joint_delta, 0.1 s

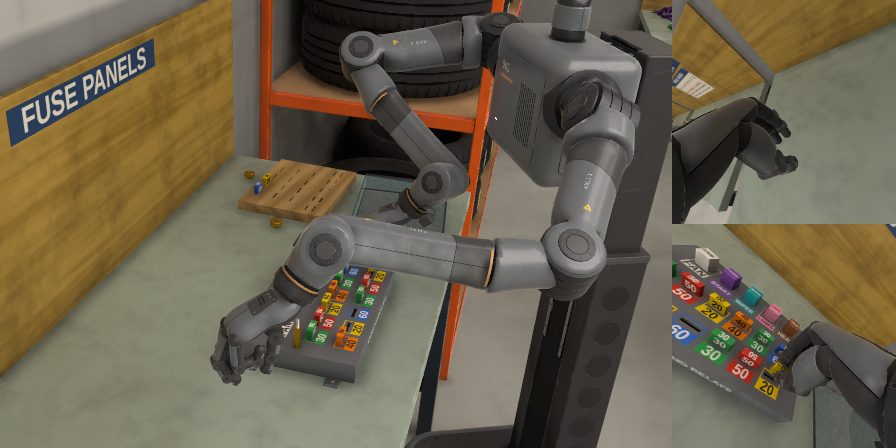R joints 79 29 -114 127 36 -97 153, 382 -8 75, 5 -3 -100, 91 -42 6, 3, tips 17 37 123, 24 56 125, 6 56 124, -14 43 56. L joints 28 56 -22 85 43 -63 29, 668 436 169, -1 1 -100, -98 -17 1, 30, tips 17 -24 124, 26 -70 125, 6 -70 124, -13 -40 67. Torso joints 754. Base. Camera 739 1327 872, -18 -87 -46, -98 18 5

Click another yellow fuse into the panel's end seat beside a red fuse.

R491482487482487493507497t507538479i498477489m500482490r500500500 L500499499500499500500501t500500500i500500500m500500500r500500500 B500500500
